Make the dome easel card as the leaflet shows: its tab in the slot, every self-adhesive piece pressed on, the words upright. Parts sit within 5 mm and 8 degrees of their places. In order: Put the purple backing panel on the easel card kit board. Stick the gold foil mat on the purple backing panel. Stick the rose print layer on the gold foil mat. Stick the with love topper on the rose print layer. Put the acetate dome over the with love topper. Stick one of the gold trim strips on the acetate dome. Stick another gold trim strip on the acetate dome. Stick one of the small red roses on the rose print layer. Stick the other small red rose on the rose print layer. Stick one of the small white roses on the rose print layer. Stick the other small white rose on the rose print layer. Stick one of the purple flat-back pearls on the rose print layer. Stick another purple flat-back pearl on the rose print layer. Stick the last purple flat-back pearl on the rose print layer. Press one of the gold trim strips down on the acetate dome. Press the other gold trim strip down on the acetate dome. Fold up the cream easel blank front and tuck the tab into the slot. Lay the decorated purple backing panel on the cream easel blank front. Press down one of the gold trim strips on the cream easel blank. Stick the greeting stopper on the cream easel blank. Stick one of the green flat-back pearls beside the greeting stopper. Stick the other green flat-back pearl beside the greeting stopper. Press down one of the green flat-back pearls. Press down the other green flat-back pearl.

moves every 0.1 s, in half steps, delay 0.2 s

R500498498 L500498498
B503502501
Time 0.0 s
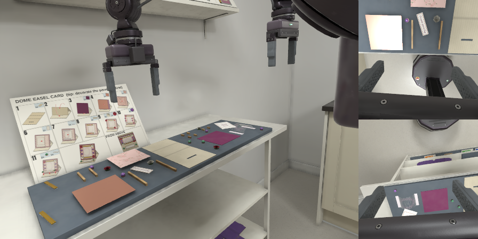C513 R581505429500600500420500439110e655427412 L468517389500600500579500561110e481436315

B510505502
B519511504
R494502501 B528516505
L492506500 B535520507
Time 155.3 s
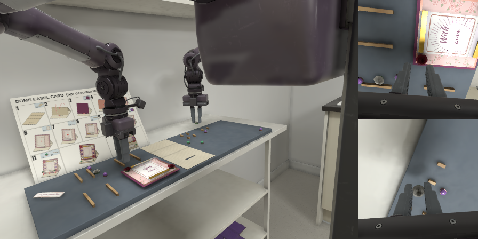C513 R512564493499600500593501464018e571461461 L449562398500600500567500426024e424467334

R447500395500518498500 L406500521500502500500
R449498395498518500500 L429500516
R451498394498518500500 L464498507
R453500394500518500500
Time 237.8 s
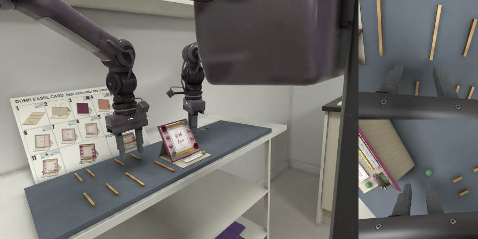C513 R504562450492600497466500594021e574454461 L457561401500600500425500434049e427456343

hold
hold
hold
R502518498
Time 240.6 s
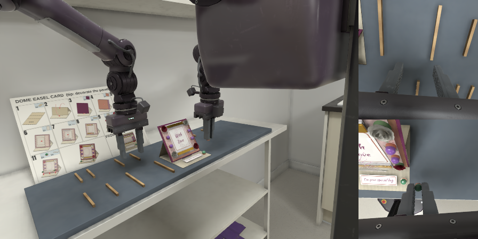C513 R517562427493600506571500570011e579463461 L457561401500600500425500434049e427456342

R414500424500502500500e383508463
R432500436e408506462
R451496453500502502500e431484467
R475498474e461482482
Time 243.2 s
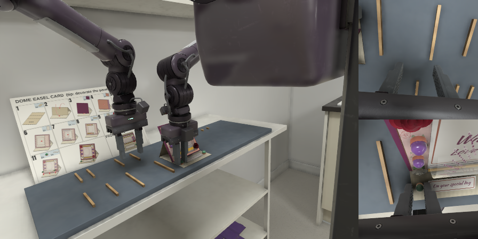C513 R493573406495600507577500564017e541469450 L457561401500600500425500434049e427456343

R504484501
R505492503
hold
hold
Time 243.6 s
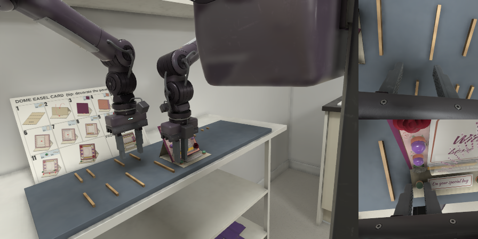C513 R493570407495600507577500564017e542468450 L457561401500600500425500434049e427456343

R502498498500500500483
hold
hold
hold
hold
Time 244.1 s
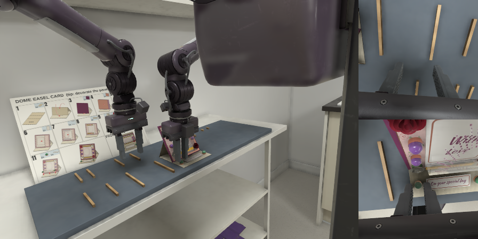C513 R494570407495600507577500564015e542468450 L457561401500600500425500434049e427456343

hold
hold
R502506500
R502510500
R502510498
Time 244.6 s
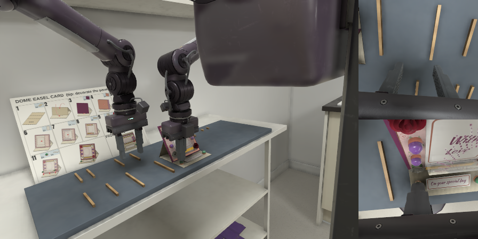C513 R494570407495600507577500564000e542468450 L457561401500600500425500434049e427456343

R500510498
hold
R502508498
R502498498
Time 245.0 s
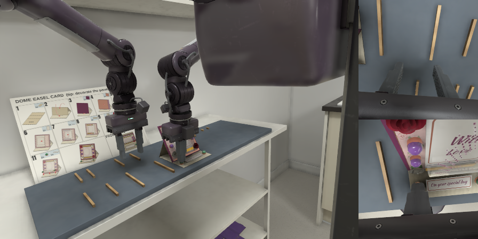C513 R494572407495600507577500564000e542469450 L457561401500600500425500434049e427456343

R504488501
R518482512
R537484526
R554490542e558480533
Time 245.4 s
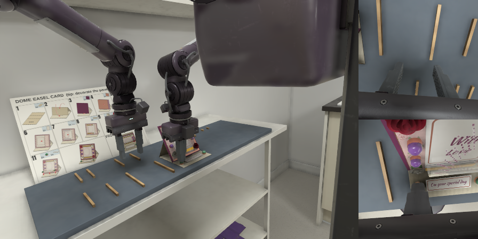C513 R494571407495600507577500564000e542468450 L457561401500600500425500434049e427456343

R565496553e573482534
R564500554e577486531
R558504547e569490523
R538506531
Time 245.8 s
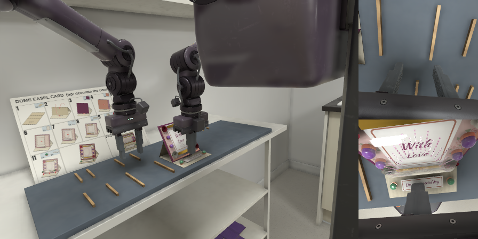C513 R504568416495600507577500564000e555464457 L457561401500600500425500434049e427456343

R521508517
R509508506
R502512498
R500512498
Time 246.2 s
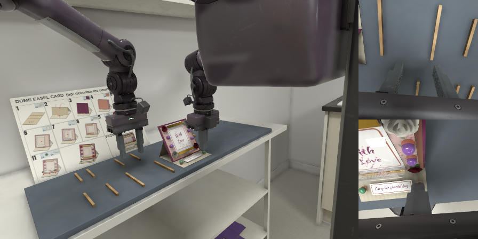C513 R513570424494600507577500564000e566463460 L457561401500600500425500434049e427456343

R500510498
R500510498
hold
hold
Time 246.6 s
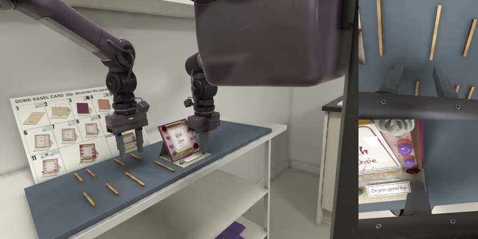C513 R513571424495600507577500564000e566464460 L457561401500600500425500434049e427456343

R500496498 L497480485500500500512
R502480498 L494460468
R512458502 L496452462
R527442508500500500540 L498456463
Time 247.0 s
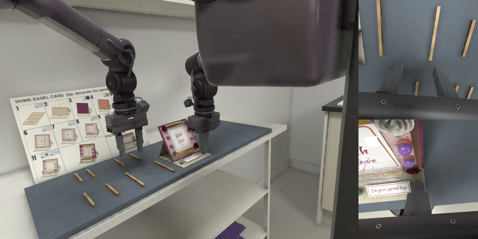C513 R513571424495600507577500564000e566464460 L457559400500600500425500434049e427455341

R551442529496500499540 L501472476
R575450553495500497540
R588456568493500494540e622472491
R586460569493500494540e621478481
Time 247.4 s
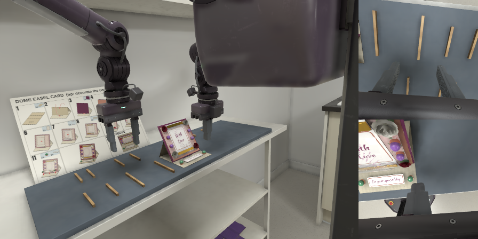C513 R519560427495600506577500564000e577458461 L455551392500600501425500434061e425451333

R574466557495500495540
R557474541497500495500
R530484521
R509494506
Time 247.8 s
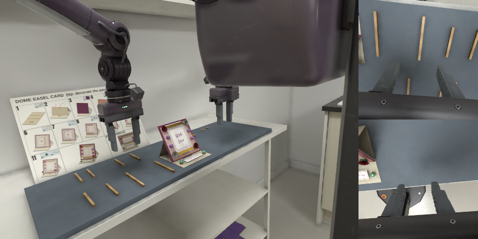C513 R537552442498600501577501564049e604454457 L456551393500600500425500434061e425451333

hold
L498500498
hold
hold
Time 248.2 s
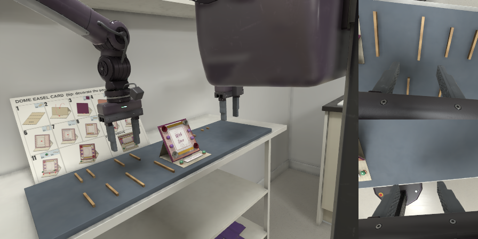C513 R541550445500600500577500564060e609454455 L456551393500600500425500434061e425451333

hold
hold
hold
hold
